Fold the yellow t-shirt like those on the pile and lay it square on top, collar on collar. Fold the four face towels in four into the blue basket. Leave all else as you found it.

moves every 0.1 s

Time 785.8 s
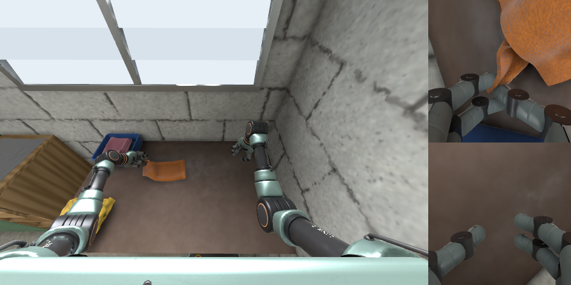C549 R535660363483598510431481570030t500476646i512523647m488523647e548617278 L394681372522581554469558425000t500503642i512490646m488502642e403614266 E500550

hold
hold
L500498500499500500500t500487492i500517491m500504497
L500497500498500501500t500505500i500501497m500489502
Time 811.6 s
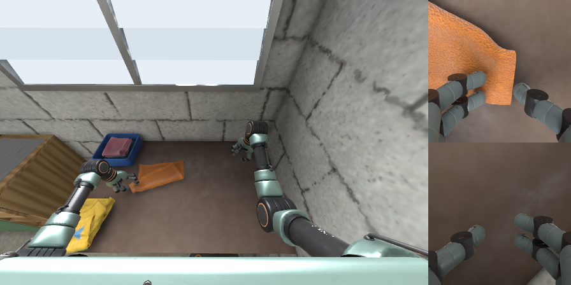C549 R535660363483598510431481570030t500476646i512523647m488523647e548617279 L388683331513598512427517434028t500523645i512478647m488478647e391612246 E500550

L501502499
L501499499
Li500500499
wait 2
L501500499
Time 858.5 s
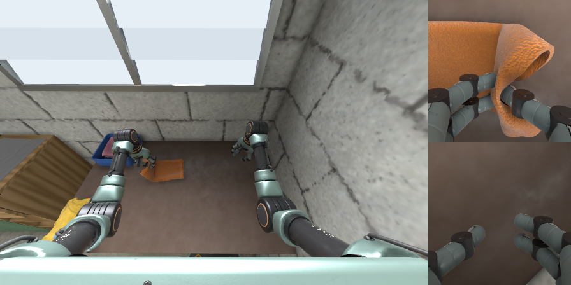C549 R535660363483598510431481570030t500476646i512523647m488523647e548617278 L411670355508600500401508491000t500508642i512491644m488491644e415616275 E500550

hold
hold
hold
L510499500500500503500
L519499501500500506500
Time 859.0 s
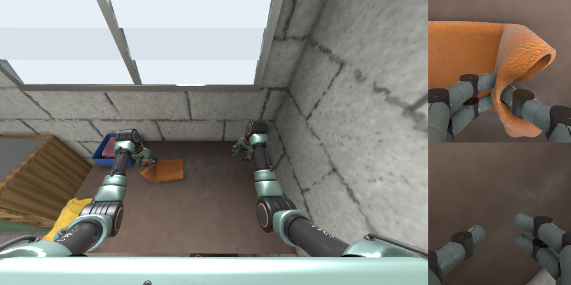C549 R535660363483598510431481570030t500476646i512523647m488523647e548617278 L414670355506600500401506490000t500508642i512491644m488491644e417616275 E500550

L525499502499500507500
L525499502499500507500
L524499502500500507500
L523499502500500507500
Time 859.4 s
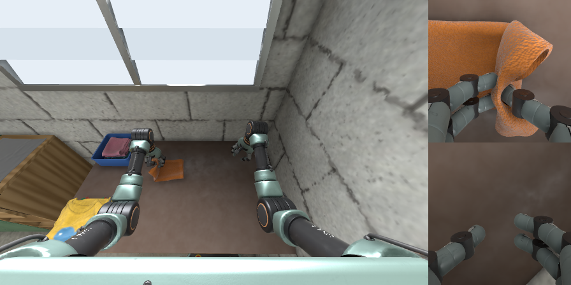C549 R535660363483598510431481570030t500476646i512523647m488523647e548617278 L423670356496600500401496490000t500508642i512491644m488491644e427618276 E500550

L521501501499500507500
L520503501499500506500
L519505501500500505500
L519505501500500505500
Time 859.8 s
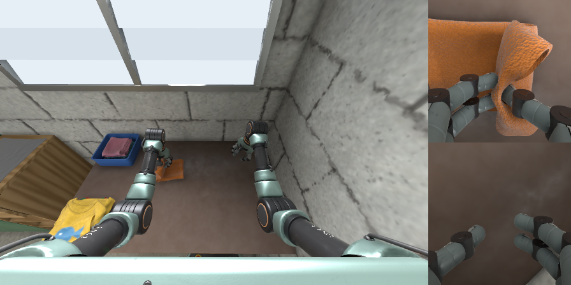C549 R535660363483598510431481570030t500476646i512523647m488523647e548617278 L431672357488599499401488490000t500508642i512491644m488491644e437619278 E500550

L519505501500500505500
L518505501500500505500
L516506500500500504500
L515507500500500503500
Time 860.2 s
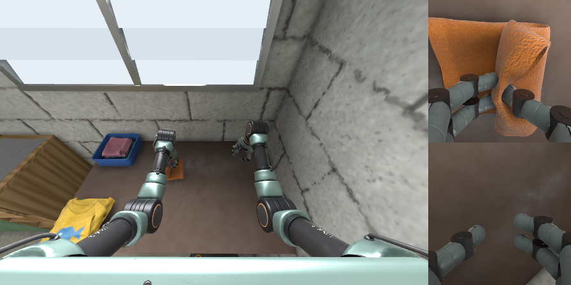C549 R535660363483598510431481570030t500476646i512523647m488523647e547617278 L438675357481598498402481490000t500508642i512491644m488492644e445618278 E500550

L513508500500500502500
L512508500500500502500
hold
L503501500
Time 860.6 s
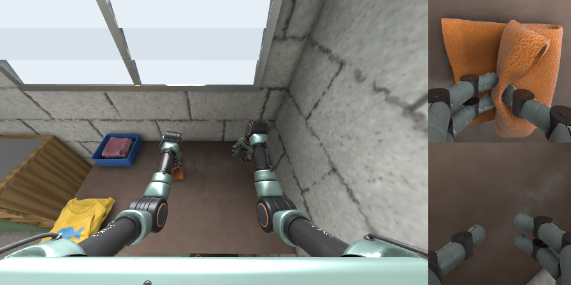C549 R535660363483598510431481570030t500476646i512523647m488523647e547617278 L441677358479598498403479490000t500508642i512491644m488492644e449617279 E500550

hold
hold
L502500499
L504501499
L505502499500501500500
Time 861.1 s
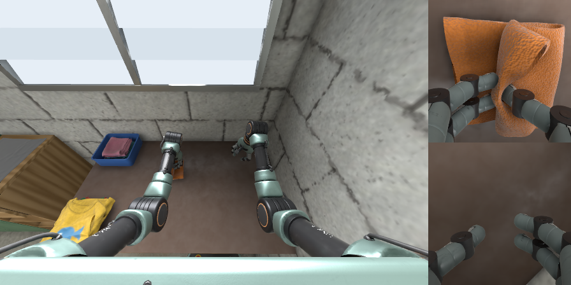C549 R535660363483598510431481570030t500476646i512523647m488523647e548617278 L442678358479598498403479490000t500508642i512491644m488492644e450617279 E500550

L505502499
hold
hold
L500499499
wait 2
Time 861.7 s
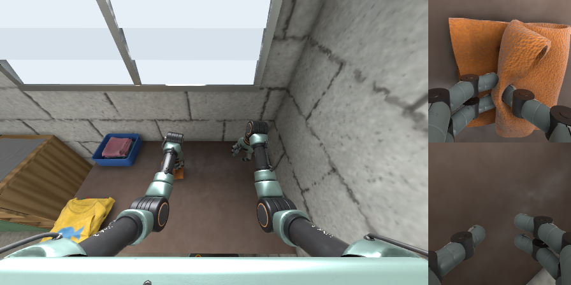C549 R535660363483598510431481570030t500476646i512523647m488523647e548617278 L444679358480598498403479491000t500508642i512491644m488492644e450617279 E500550

Lt500477486i500519491
L499499499t500485492i500512495m500511495
L498499498t500501499i500498500m500497500
L497499498t500513503i500489502m500488503
Lt500515503i500487502m500486503
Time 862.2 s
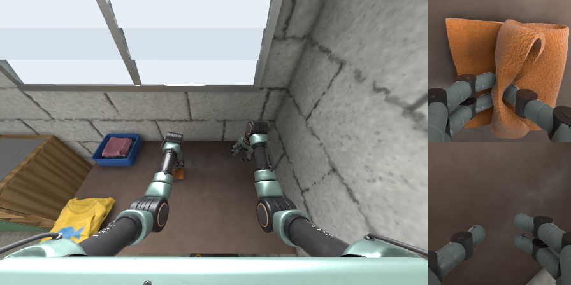C549 R535660363483598510431481570030t500476646i512523647m488523647e548617278 L443679358479598498403479491011t500514644i512486645m488486645e450617279 E500550

L498499499500499500500t500515503i500487502m500487502
Lt500507501i500494501m500494501
Lt500501500i500498500m500499500
Li500501500
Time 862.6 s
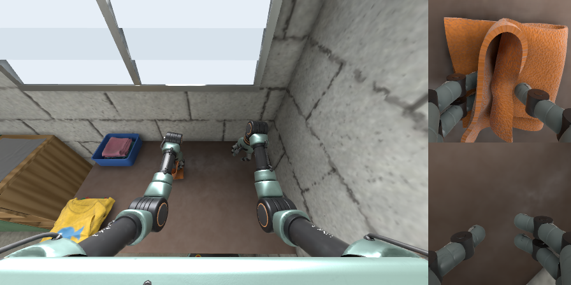C549 R535660363483598510431481570030t500476646i512523647m488523647e548617278 L442679358480598498403479490029t500524645i512478647m488477647e449617279 E500550

Lt500497499i500502499m500503499
Lt500494499i500505499m500505499
Lt500500501i500501500m500501500
Lt500501501
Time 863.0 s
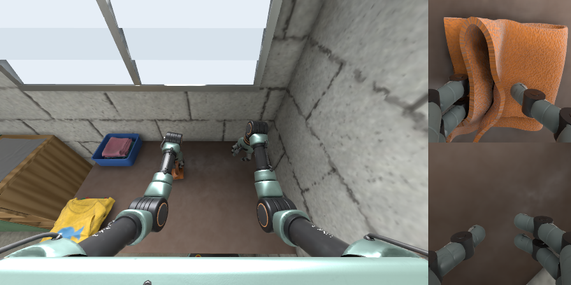C549 R535660363483598510431481570030t500476646i512523647m488523647e548617278 L442679358480598498403479490024t500521646i512480646m488480646e449617279 E500550

Li500498501
hold
Lm500499500
hold
Lt500501500i500499500m500498500
L504498499500500499500
L508498500500500498500i500499500
L511498501500500497500
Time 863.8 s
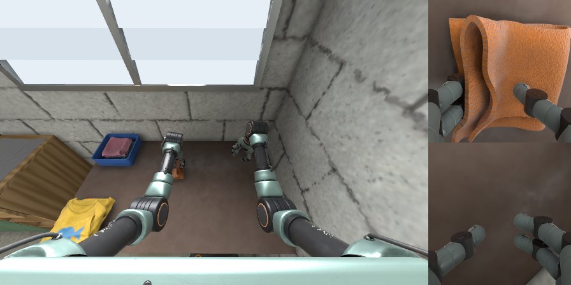C549 R535660363483598510431481570030t500476646i512523647m488523647e548617278 L444679358481598498402481490028t500523646i512478647m488478647e450617280 E500550

L511499500500500497500
L511499500501501497500
L511499500501501497500
L513497500500500496500
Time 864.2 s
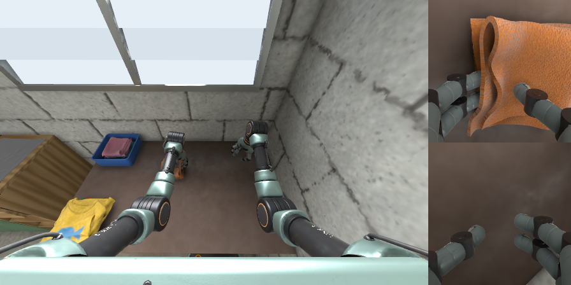C549 R535660363483598510431481570030t500476646i512523647m488523647e548617278 L449679359485599499402485491028t500523646i512478647m488477647e451616280 E500550

L514496500500500496500
L515496501501500495500
L515496500501500495500t500502500i500498500m500499500
L509491500501500495500
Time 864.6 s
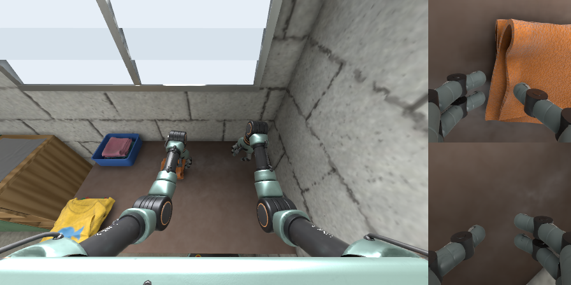C549 R535660363483598510431481570030t500476646i512523647m488523647e547617278 L455678359492600499401491491029t500523646i512478647m488477647e453616280 E500550

L503485499500500495500
L499482498500500495500
L498482499501500495500
L498488499
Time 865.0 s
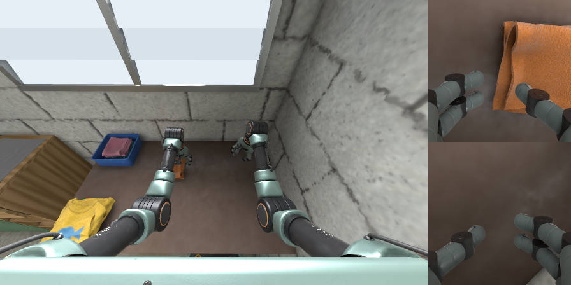C549 R535660363483598510431481570030t500476646i512523647m488523647e548617278 L456671359499600500400499491032t500525646i512476647m488476647e451617280 E500550

hold
hold
hold
L488497498500500497500t500504500i500496500m500496500
L475496496500500494500
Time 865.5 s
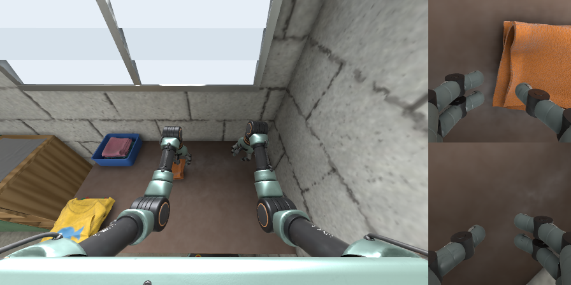C549 R535660363483598510431481570030t500476646i512523647m488523647e547617278 L454670359501600500400501491033t500525646i512475647m488476647e449617279 E500550

L468495495501500492500m500496500
L468495495501500492500
L468495495501500492500
L470496496501500492500
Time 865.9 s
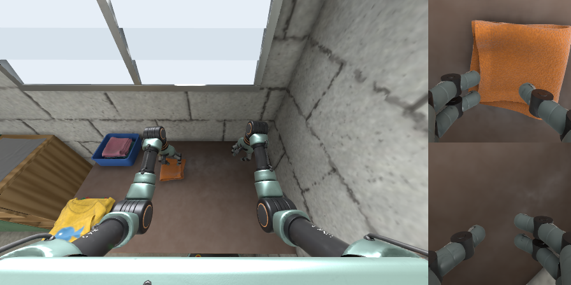C549 R535660363483598510431481570030t500476646i512523647m488523647e548617278 L441668358512599501401512491040t500529646i512472647m488472647e436618278 E500550

L470496496501500492500
L470495496500500492500
L469495495500499492500
L471495496501499492500
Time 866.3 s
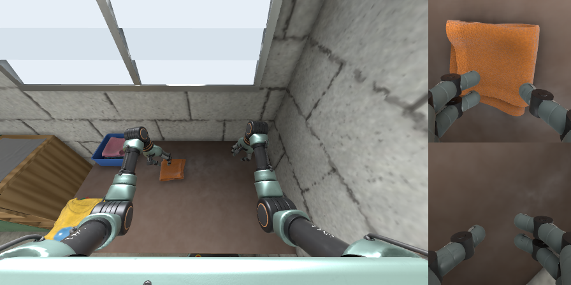C549 R535660363483598510431481570030t500476646i512523647m488523647e548617278 L429667357523597502403523490040t500529646i512472647m488472647e421617276 E500550

L482497497
hold
L501499499
hold
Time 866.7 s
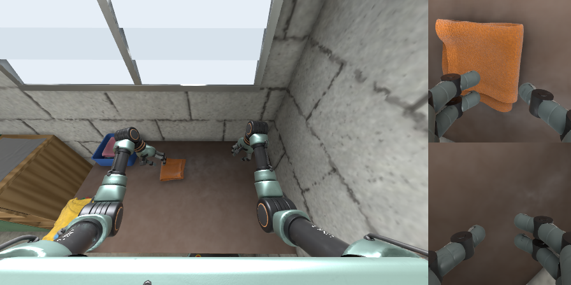C549 R535660363483598510431481570030t500476646i512523647m488523647e548617278 L424666356528596502404528490040t500529646i512472647m488472647e416616275 E500550

hold
hold
L501510499
L501521499
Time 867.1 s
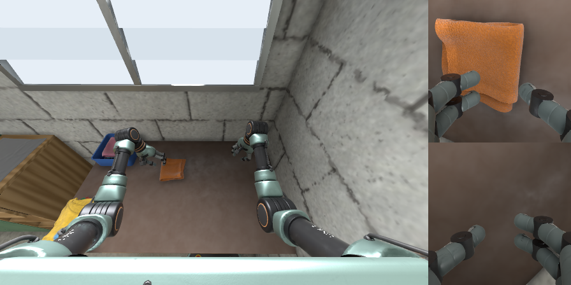C549 R535660363483598510431481570030t500476646i512523647m488523647e548617278 L424668356527596502404527490040t500529646i512472647m488472647e417616275 E500550

L501526498500499500500
L501525499
L501520499
L501514499
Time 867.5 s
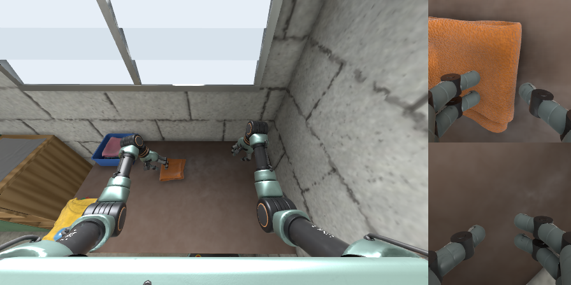C549 R535660363483598510431481570030t500476646i512523647m488523647e548617278 L424678356528596502404528489040t500529646i512472647m488472647e418616275 E500550

L501511499
L501510499
L500507499
hold
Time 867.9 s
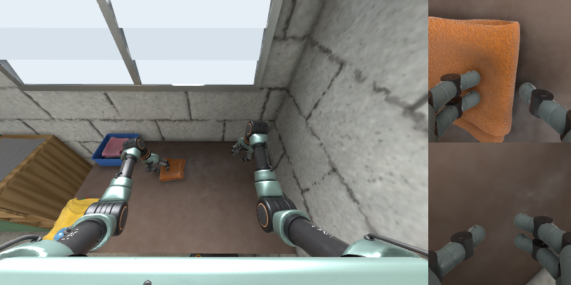C549 R535660363483598510431481570030t500476646i512523647m488523647e548617278 L425683356528596502404528490040t500529646i512472647m488472647e419616276 E500550

hold
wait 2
L501500499
L501501499
L502501499
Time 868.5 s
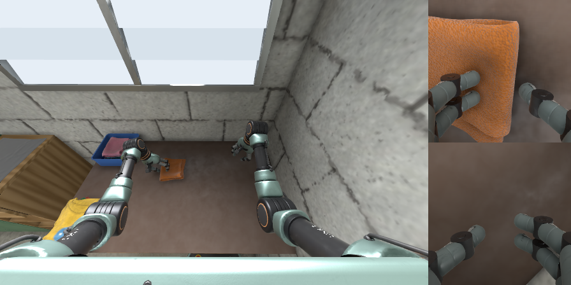C549 R535660363483598510431481570030t500476646i512523647m488523647e548617278 L424683356527596503404527489040t500529646i512472647m488472647e419616276 E500550

hold
L502501499
hold
Lt500501500
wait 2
L502502499500500498500t500498499i500502499m500502499
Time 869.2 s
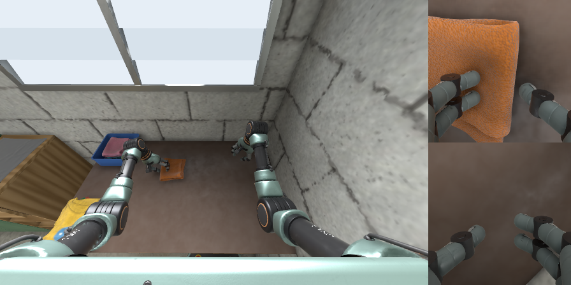C549 R535660363483598510431481570030t500476646i512523647m488523647e548617279 L424683356527596503404527489040t500529645i512472647m488472647e419616277 E500550

L503502499501500497500t500493499i500506499m500506499
L503501499501500496500t500485496i500512497m500511497
L504501499500500496500t500476492i500518495m500518495
L502499499500500496500t500477491i500520494m500519494
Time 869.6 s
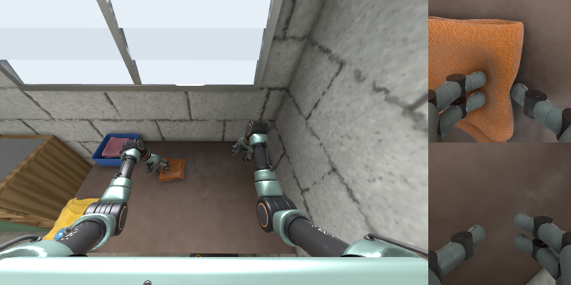C549 R535660363483598510431481570030t500476646i512523647m488523647e548617278 L426684356531595503406531490018t500516642i512481645m488481644e419616276 E500550

L502499499501500496500t500480492i500518494m500518494
L502501498501500496500t500489497i500513497m500512497
L503501498500500496500t500494499i500509498m500508499
L503500499500500497500t500495499i500508498
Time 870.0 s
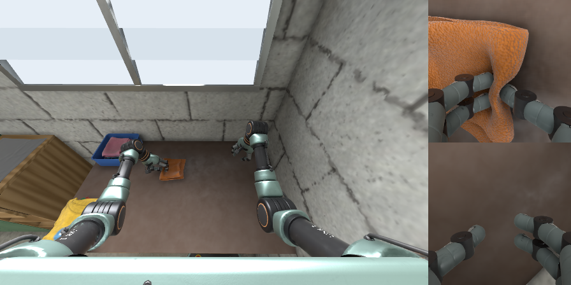C549 R535660363483598510431481570030t500476646i512523647m488523647e548617279 L426684356536593504408537490005t500509641i512487645m488486644e418616276 E500550

L504501499500500497500t500497500i500507499m500506499
L505501499501500496500t500496499i500507498m500507498
L505501499501500496500
L504501498500500497500t500489496i500512495m500512496
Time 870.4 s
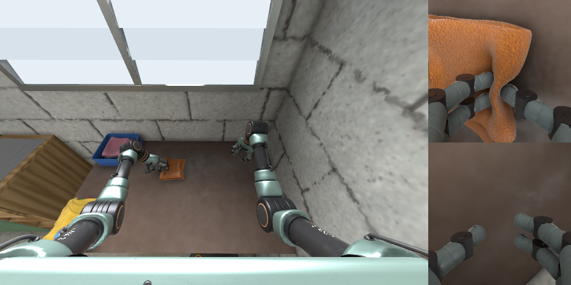C549 R535660363483598510431481570030t500476646i512523647m488523647e548617279 L427684357541591505409541490006t500509641i512487645m488487645e417615277 E500550

Li500513495
Lt500481490i500519491m500519492
Lt500480489i500520491m500520491
Lt500479488i500521490m500521490
L502502498t500479488i500522490
Lm500521490
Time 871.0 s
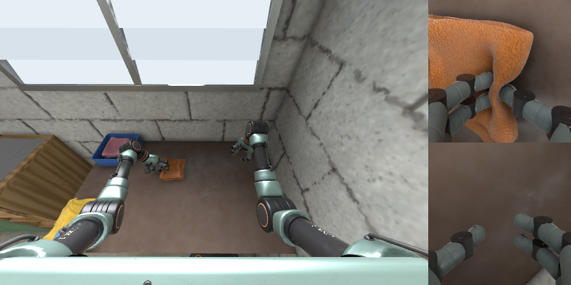C549 R535660363483598510431481570030t500476646i512523647m488523647e548617279 L427684357542591505410542490003t500508641i512488645m488488645e417615277 E500550

hold
Lt500479488
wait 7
L502494499500500501500
L504488499500500502500
L504485499500500503500
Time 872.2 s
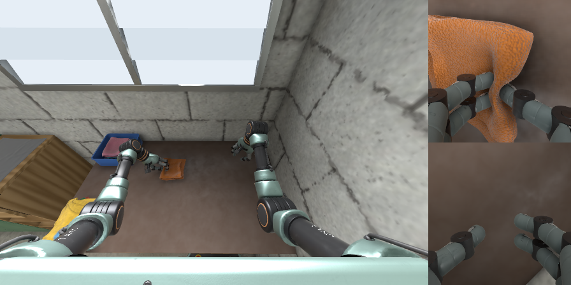C549 R535660363483598510431481570030t500476646i512523647m488523647e548617278 L428682357541591505409541490003t500508641i512488645m488488645e417616276 E500550

L504483499
L503482500499500502500
L503483500499500503500
L504481504500501503500
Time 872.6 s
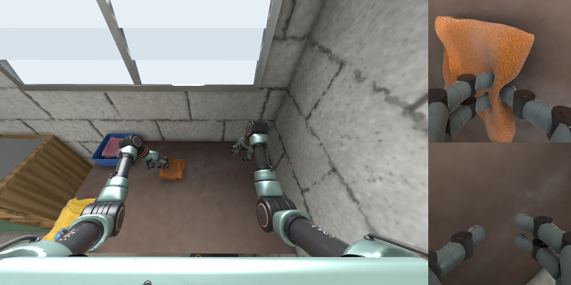C549 R535660363483598510431481570030t500476646i512523647m488523647e548617278 L429675357538593504408538489003t500508641i512488645m488488645e417616275 E500550

L506480507500502502500
L507479509500502502500m500521490
L507479509500502502500
L507479509500502503500
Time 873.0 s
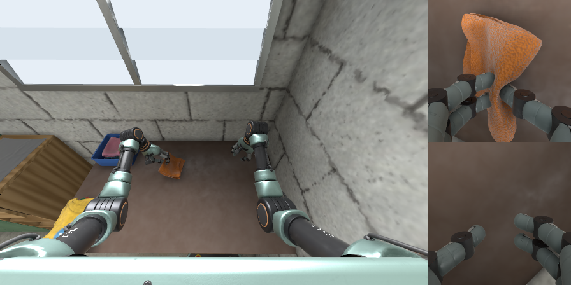C549 R535660363483598510431481570030t500476646i512523647m488523647e548617278 L431666361534594503406535492003t500508642i512488645m488488645e420614280 E500550

L507479509500502503500t500478487
L507480508
L507479510500502502500
L508482514500502503500
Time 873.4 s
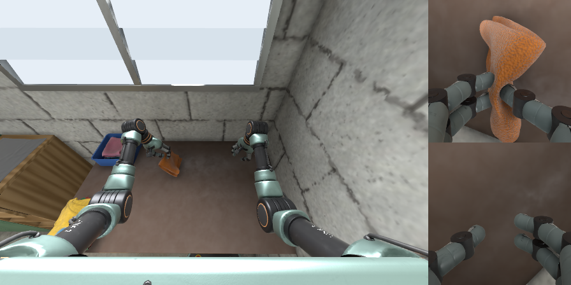C549 R535660363483598510431481570030t500476646i512523647m488523647e548617278 L434659365532595502405532494003t500508642i512488645m488488645e423612284 E500550

L510485518501502503500
L512486520502502503500
L511486521503502503500
L511486521503502503500
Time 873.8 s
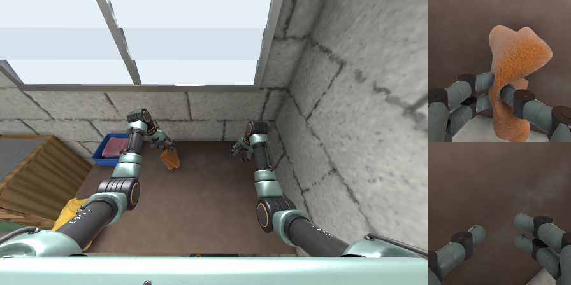C549 R535660363483598510431481570030t500476646i512523647m488523647e548617278 L438654373528596503404528498003t500508642i512488645m488488645e428607292 E500550

L510486520503502502500
L511486520503502502500
L510487519503502502500
L507491512502501502500
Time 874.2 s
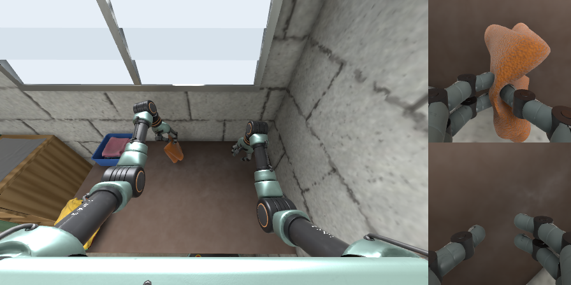C549 R535660363483598510431481570030t500476646i512523647m488523647e548617278 L442649382525597506403525501003t500509642i512488645m488489645e432600299 E500550

hold
hold
hold
hold
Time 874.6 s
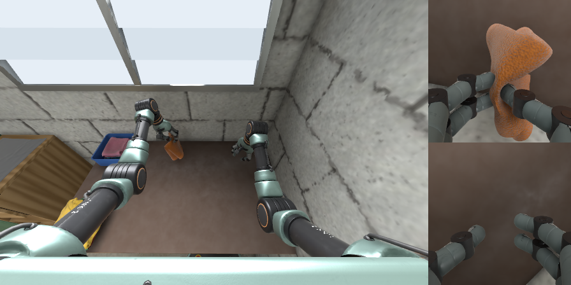C549 R535660363483598510431481570030t500476646i512523647m488523647e548617278 L443648383524597507403524502003t500509642i512488645m488489645e433599300 E500550

hold
hold
hold
B500506500
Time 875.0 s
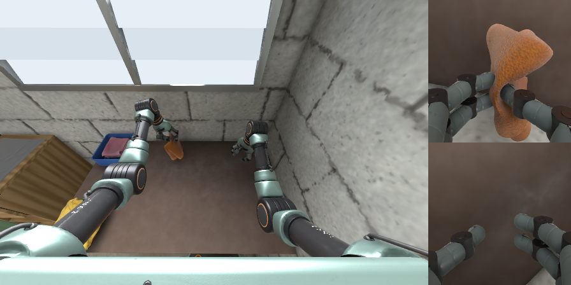C549 R535660363483598510431481570030t500476646i512523647m488523647e548617278 L442648383524597507403524502003t500509642i512488645m488489645e433599299 E500550

B501517500
B503532500
B504545500
B505555500
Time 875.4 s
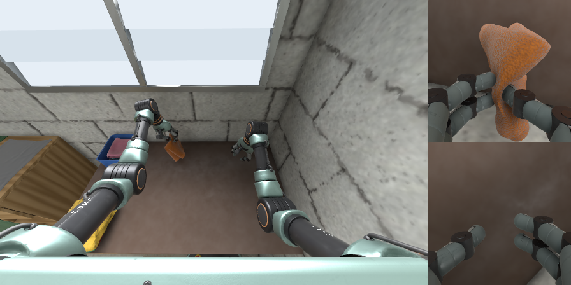C549 R534660363482598510431480570030t500476646i512523647m488523647e545617279 L441648383524597507403524502003t500509642i512488645m488489645e430599300 E500550

B505561500
B505565499
B505562499
B504557499
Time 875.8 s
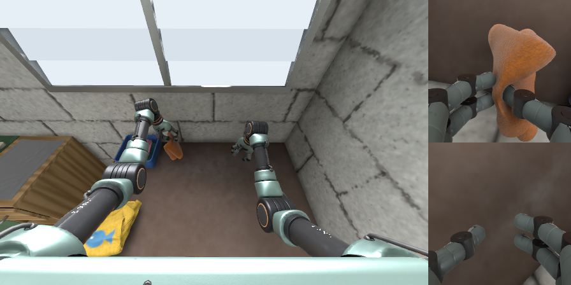C549 R535660363483598510431481570030t500476646i512523647m488523647e546617278 L443648383524597507403524502003t500509642i512488645m488489645e431599300 E500550

B504546500
B503535500
B502521500
hold
